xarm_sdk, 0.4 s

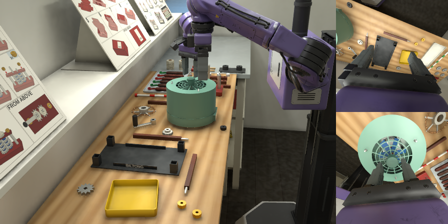R 482 -6 218, 0 -1 -100, 78 -62 0, 49. L 443 385 352, 0 0 -100, 0 100 0, 94. Base. Camera 471 1472 704, 7 -91 -41, -100 -6 -3
right.set_servo_cartesian([481.9, -6.2, 217.8, 179.8, 0.3, 51.7])
right.set_gripper_position(440)
left.set_servo_cartesian([443.1, 385.0, 352.4, -180.0, 0.0, 180.0])
left.set_gripper_position(850)
base.move(0.0, 0.0, 0.0)

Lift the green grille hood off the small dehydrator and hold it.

right.set_servo_cartesian([482.4, -6.4, 182.8, 180.2, 0.0, 51.8])
left.set_servo_cartesian([443.2, 384.7, 352.4, -180.0, 0.0, 180.0])
